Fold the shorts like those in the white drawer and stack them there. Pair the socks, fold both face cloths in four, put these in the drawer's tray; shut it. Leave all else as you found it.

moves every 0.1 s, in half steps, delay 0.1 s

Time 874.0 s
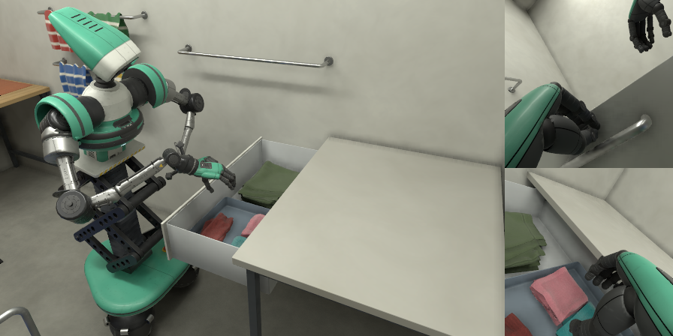C529 R468677542525595517595473512060t515510625i521584626m504584625r488585621l472586609e360664494 L457703601580544459461590520000t514457624i522448626m504448625r488449622l473447609e422655694

L511498496
L513500494t501497499i500501500
L517502493
L523502490t501497498
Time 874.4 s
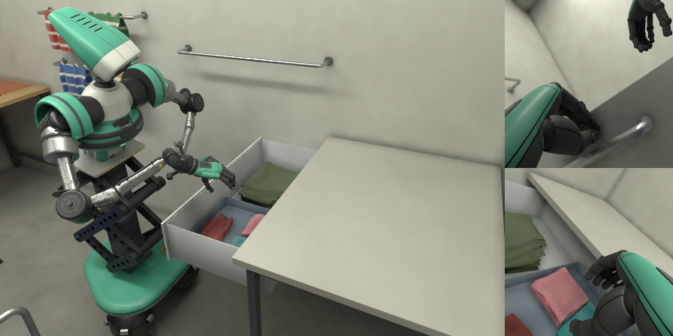C529 R468677542525595517595473513060t515510625i521584626m504584625r488585621l472586609e360664494 L458703601580544458461590520000t514459624i521451625m504449624r488449622l473447609e422656694

L530502487m500499501
L536504484i501496501
L540506483
L541506481i501494502
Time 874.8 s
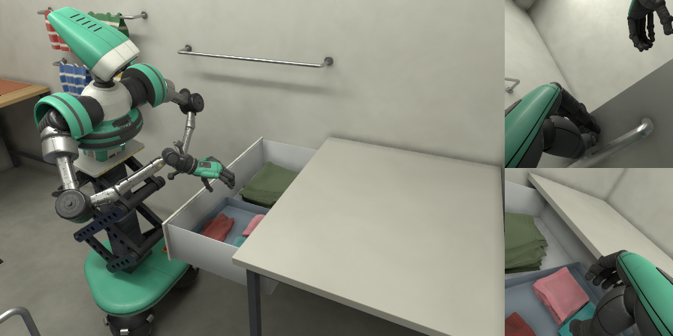C529 R467677542525595517595473513060t515510625i521584626m504584625r488585621l472586609e360664494 L460703599580544458461590520000t513462624i521455624m504452623r488449622l473447609e422656693

L543506480t501495499
L545504478
L547504478
L549504477t501495498m500496502
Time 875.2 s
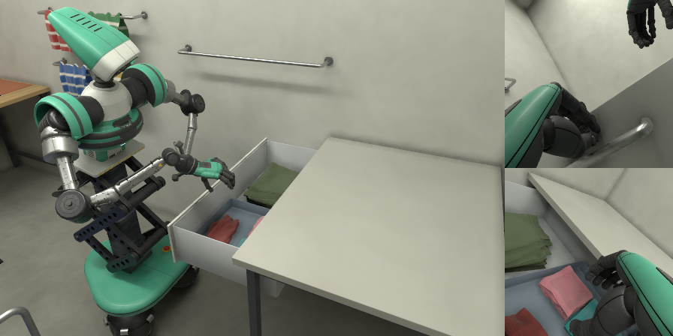C529 R467677542525595517595473512060t515510625i521584626m504584625r488585621l472586609e360664494 L466703597580544459461590520000t513461624i521454623m504452623r488449622l473447609e424657692

L549504477
L549504475t501496498i502494502
L549504475
L549504475
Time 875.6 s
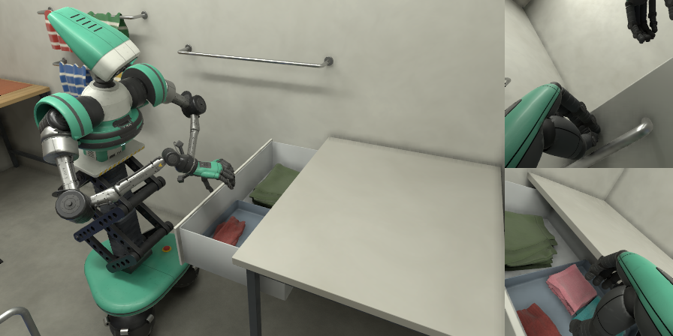C529 R467677542525595517595473512060t515510625i521584626m504584625r488585621l472586609e360664494 L472703593580544459461590520000t513462623i521454623m504452623r488449622l473447609e425658689

L549504475i501493503e519504479
L549504475
L549504475
L549504475
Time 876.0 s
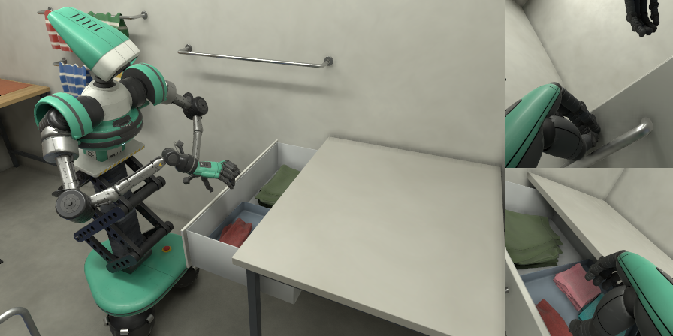C529 R467677542525595517595473512060t515510625i521584626m504584625r488585621l472586609e360664494 L479703590580544459461590520000t513462623i521454623m504452623r488450622l473447609e428659686

L549504475t500496499i502493503
L549504475
L549504475
L549504475500502500500
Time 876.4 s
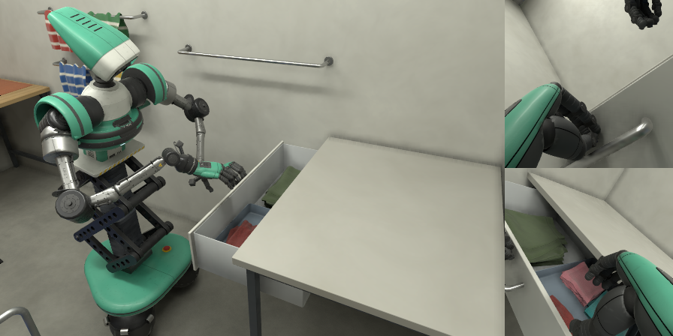C529 R467677542525595517595473512060t515510625i521584626m504584625r488585621l472586609e360664494 L486703586580544459461590520000t512462623i521455623m504452623r488450622l473447609e430661682

L549504475
L549504475
L547504476t500496498i502492502
L549504475
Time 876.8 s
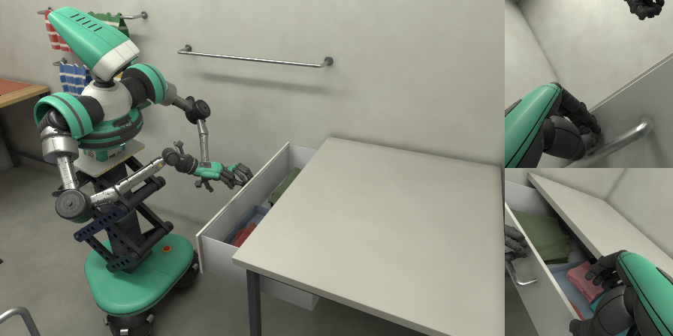C529 R467677542525595517595473513060t515510625i521584626m504584625r488585621l472586609e360664494 L492703583580543458461590520000t512462623i521455623m504452623r488450622l473447609e431661680

L548504473t500497499i502492503
L548504473
L547504476
L547504476
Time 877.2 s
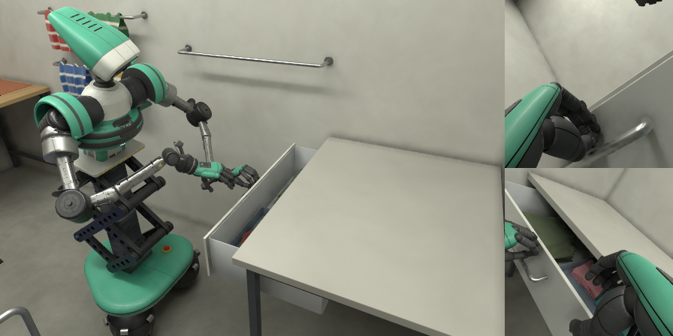C529 R467677542525595517595473513060t515510625i521584626m504584625r488585621l472586609e360664494 L500703579580543458462590520000t512462623i522454623m504453622r488450621l473447609e433663675

L547504476
L548502473
L546502474e519502468
L546504474
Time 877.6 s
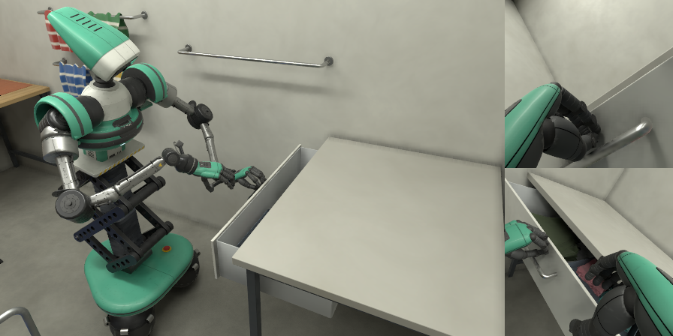C529 R467677542525595517595473512060t515510625i521584626m504584625r488585621l472586609e360664494 L507703576580543458461590520000t512462623i522455623m504453622r488450621l473447609e436664670

L545504476502500500500
L543502476
L541502477
L541502477
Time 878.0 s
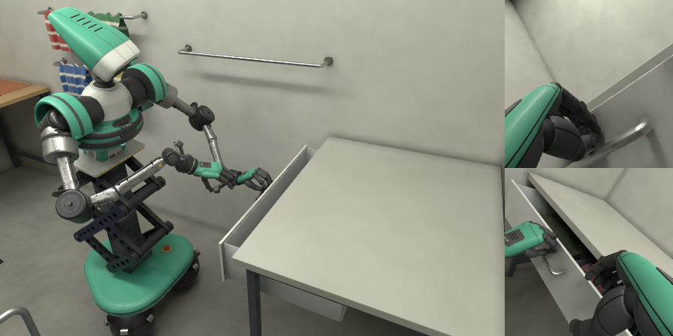C529 R467677542525595517595473512060t515510625i521584626m504584625r488585621l472586609e360664494 L512703573580543459462590520000t512462623i522455623m504453622r488450621l473447609e437664667

L539502479
L535502480
L533502480
L531502482
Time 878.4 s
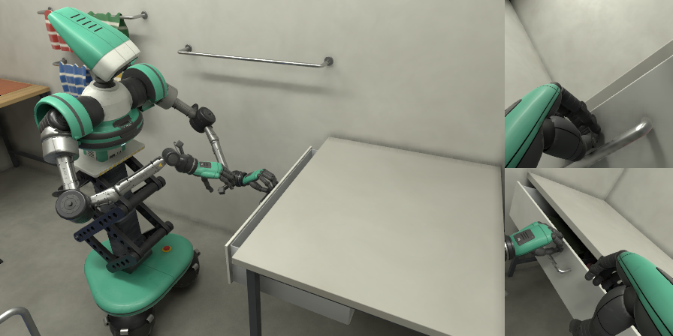C529 R467677542525595517595473512060t515510625i521584626m504584625r488585621l472586609e360664494 L517703570580544459461590520000t512462623i522455623m504453622r488450621l473447609e438665663

L529502483
L528502483
L526502485
L522502486
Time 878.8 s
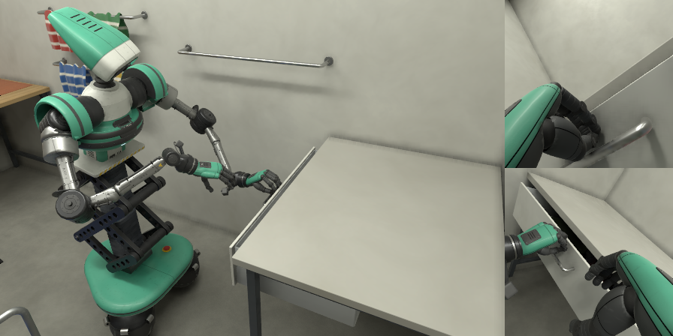C529 R467677542525595517595473512060t515510625i521584626m504584625r488585621l472586609e360664494 L521703569580544459461590520000t512462623i522455623m504453622r488450621l473447609e439665660

L520502486
L518502489
hold
hold
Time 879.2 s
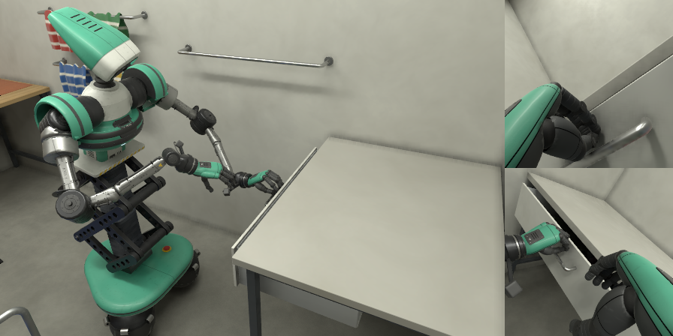C529 R467677542525595517595473513060t515510625i521584626m504584625r488585621l472586609e360664494 L522703568580544459461590520000t512462623i522455623m504453622r488450621l473447609e440665658

hold
L516502489
L520502486
L522502486
L522502486
L522502486
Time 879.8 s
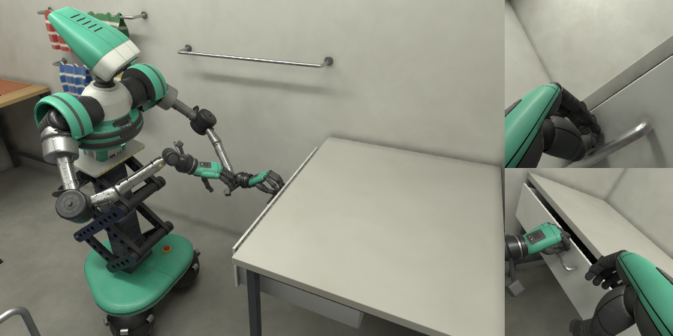C529 R467677542525595517595473513060t515510625i521584626m504584625r488585621l472586609e360664494 L523703567580544459461590520000t512462623i522455623m504453622r488450621l473447609e440665657

L522504486
L522504486
L522502486
L522502486
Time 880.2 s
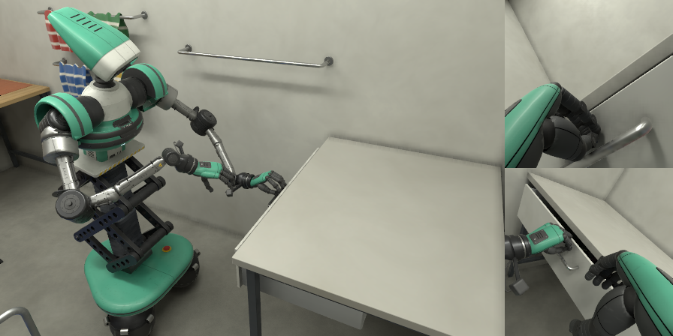C529 R467677542525595517595473513060t515510625i521584626m504584625r488585621l472586609e360664494 L525703566580544459461590520000t512462623i522455623m504453622r488450621l473447609e441665655

L522504486
L520504486
L520504488
L520504486
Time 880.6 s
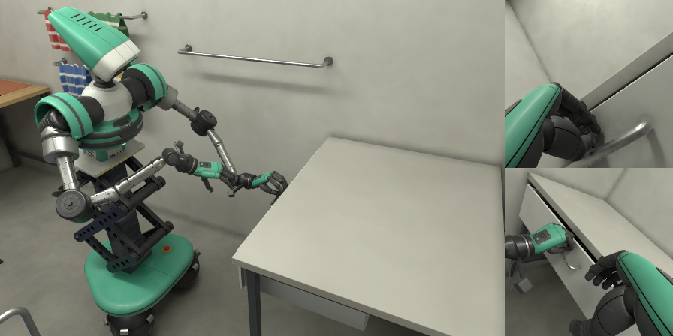C529 R467677542525595517595473512060t515510625i521584626m504584625r488585621l472586609e360664494 L527703565580544459461590520000t512462623i522455623m504453622r488450621l473447609e441665654

L522504486
L522504486
L522504486i502491503
L522504486
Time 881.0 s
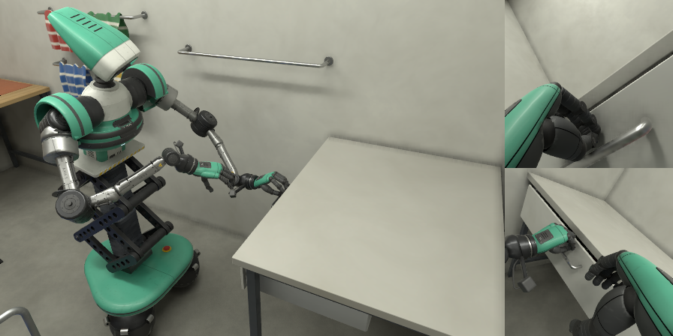C529 R467677542525595517595473513060t515510625i521584626m504584625r488585621l472586609e360664494 L528703564580544459461590520000t512462623i522455623m504453622r488450621l473447609e441665652

L520504486
L520504486
L520502486
L522502486
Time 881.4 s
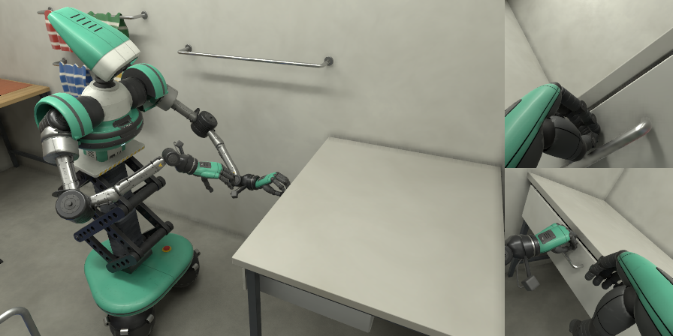C529 R467677542525595517595473512060t515510625i521584626m504584625r488585621l472586609e360664494 L530703564580543459461590520000t512462623i522454622m504453622r488450621l473447609e442665650

L522502486
L522504486
L520504486
L520502486
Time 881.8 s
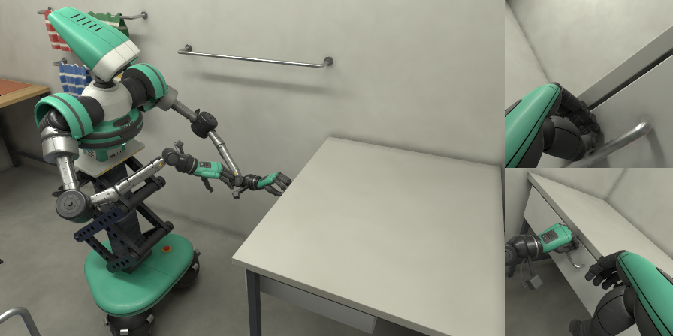C529 R467677542525595517595473512060t515510625i521584626m504584625r488585621l472586609e360664494 L532703563580543459461590520000t512462623i522454622m504453622r488450621l473447609e442664648

L520502486500502502500
L522504486
L524504486i502492504
L526504485i502492504
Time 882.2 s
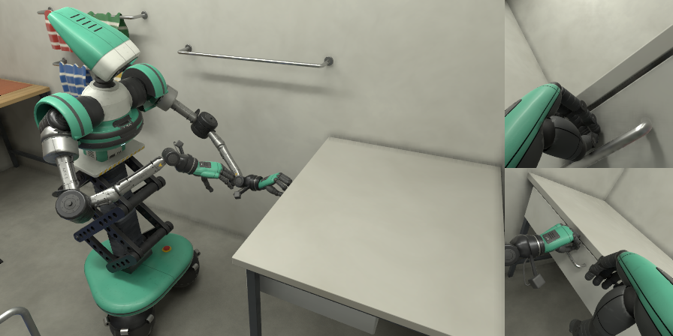C529 R467677542525595517595473513060t515510625i521584626m504584625r488585621l472586609e360664494 L533703562580543459461590520000t512462623i522455622m504454622r488451621l473447609e442664646

L504504497
hold
hold
hold
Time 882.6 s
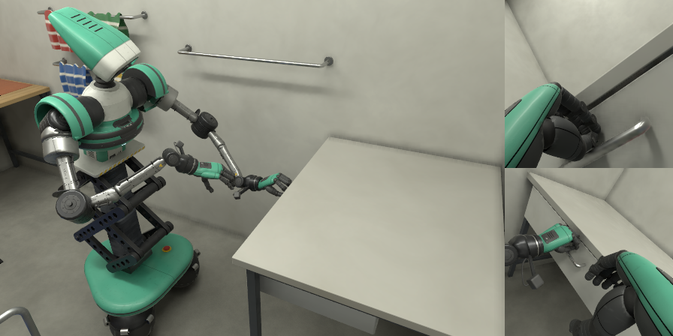C529 R468677542525595517595473512060t515510625i521584626m504584625r488585621l472586609e360664494 L533704562580544459461590520000t512462623i522454623m504452623r488449622l473447609e442664647

hold
hold
L498498498
L485496507
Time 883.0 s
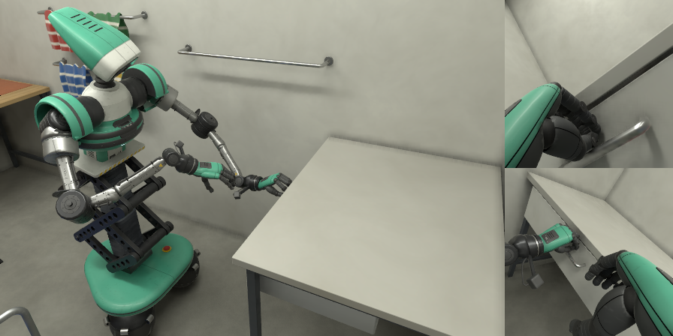C529 R468677542525595517595473512060t515510625i521584626m504584625r488585621l472586609e360664494 L533704562580544458461590520000t512462623i522454623m504452623r488449622l473447609e442664647

L472494513t501497499
L461494521t502491497i499503499m500501499
L455490524t502494499i499502499m500500499r500498500l499499500
L455488524500500502500t500504501i499496500m500496500r500495500l499495500
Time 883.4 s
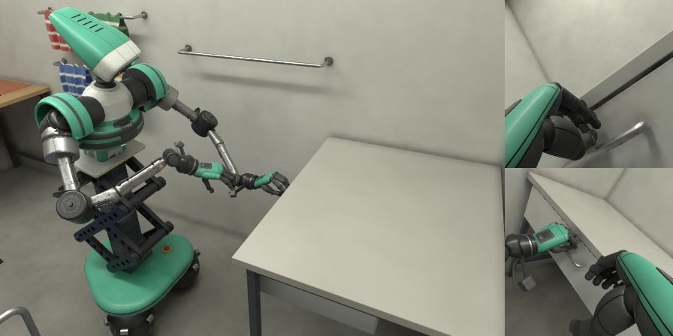C529 R468677542525595517595473512060t515510625i521584626m504584625r488585621l472586609e360664494 L527703564579544458461590521000t513458622i523448626m504448625r488449622l473447609e441665654

L459488521503500506500t500514502i500488501m500490501r500492499l500492500
L459486521503500508500t500510502i501493501m500495501r500494500l500495500
L459484523506500509500t500510501i499491500m500493501r500491500l500492500
L461482523506500509500t501504500i499497499m500497500r500495500l500495500
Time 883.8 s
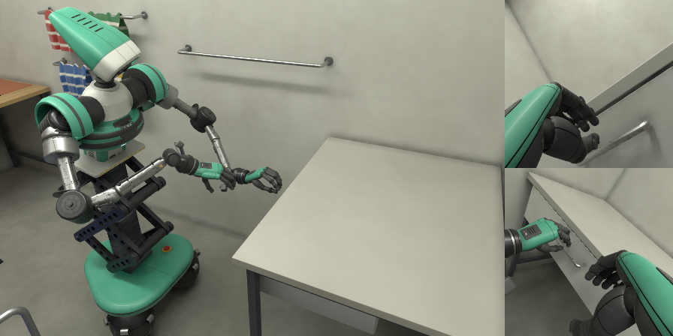C529 R468677542525595517595473512060t515510625i521584626m504584625r488585621l472586609e360664494 L518700570578548459458588522011t513467624i523440626m504441625r488442621l473440609e438664665

L461480523503500508500t501508500i499492499m500492500r500491500l500491500e495478543
L464480525503500508500t501502500i499498500m500497500r500497500l500497500
L464478525503500508500t500506500i499494500m500493500r500494500l500494500
L464476525504500510500t500503500i500497500m500497500r500497500l500497500
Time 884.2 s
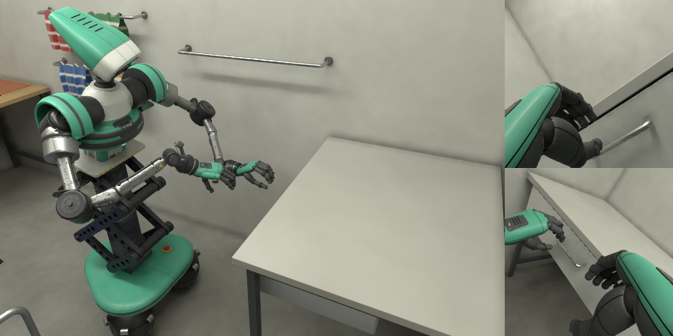C529 R468677542525595517595473512060t515510625i521584626m504584625r488585621l472586609e360664494 L509695575575554461452584525024t514473624i521434625m504434625r488434621l473432609e436658677

L464474525506500509500t500508501i500492500m500492500r500492500l500492500
L466474524505500507500t501502501i500498500m500497500r500497500l500497500
L473476519503500506500t501506500i500494500m500493500r500493500l500493500
L480482514503500506500t501510500i500490500m500490500r500490500l500491500
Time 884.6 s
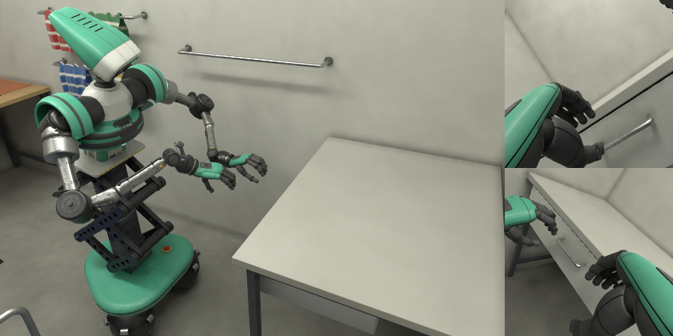C529 R468677542525595517595473512060t515510625i521584626m504584625r488585621l472586609e360664494 L501690581571560463447580528036t515479625i521428625m504428625r488427621l473425609e435653684

L489490508t500514500i500486500m500486500r500486500l500486500
L496498503
hold
hold
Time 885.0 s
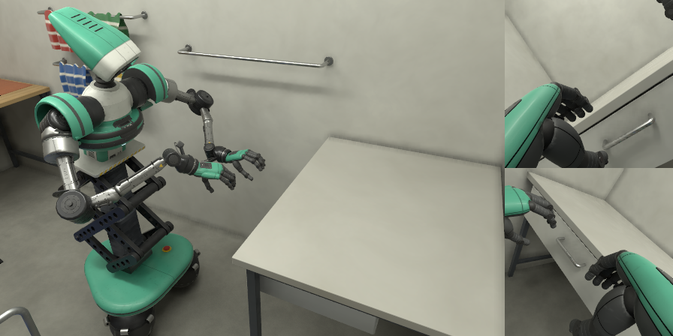C529 R468677542525595517595473512060t515510625i521584626m504584625r488585621l472586609e360664494 L499689582570562464446579529062t515491625i521415625m504415626r487414622l472411609e434652686

hold
hold
hold
hold
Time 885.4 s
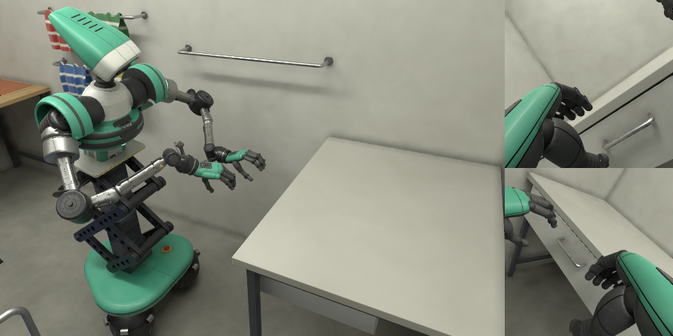C529 R468677542525595517595473512060t515510625i521584626m504584625r488585621l472586609e360664494 L499689582570562464446579529065t515493625i521413625m504413625r487413621l473411609e434652686

hold
hold
hold
hold
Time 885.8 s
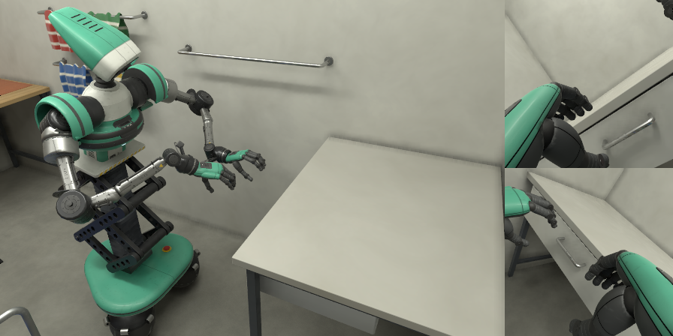C529 R468677542525595517595473512060t515510625i521584626m504584625r488585621l472586609e360664494 L499689582570562464446579529065t515493625i521413625m504413625r487413621l473411609e434652686

done
